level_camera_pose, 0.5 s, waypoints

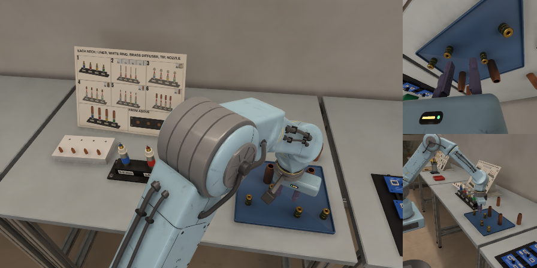R 194 622 410, -1 100 0, -89 -1 46, 30. Base. Camera 717, -2 70 71, 100 3 0
R548656353499600500411499546030 B500500500

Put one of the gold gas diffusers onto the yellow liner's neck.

R559661349499600500400499506030
